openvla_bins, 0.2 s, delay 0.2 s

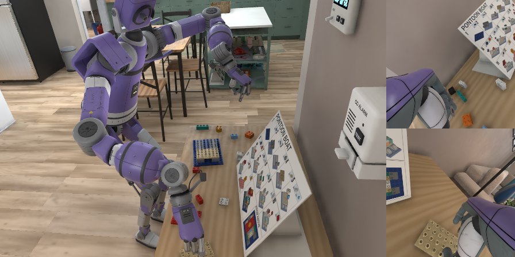R 8 341 810, 7 85 53, 29 49 -82, 33, tips 16 14 109, 15 80 110, 6 44 75, -10 40 66. L 211 -133 1251, 5 87 49, -83 -24 50, 0, tips 21 -44 80, 17 -48 125, 6 -44 74, -10 -40 66. Base. Camera 761, -7 -85 -52

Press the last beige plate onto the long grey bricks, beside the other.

129 133 131 128 128 128 87 128 128 128 128 128 128 128 128 128 128 128 128 128 128 128 128 128 128 0 128 128 128 128 128 128 128 128 128 128 128 128 128 128 128
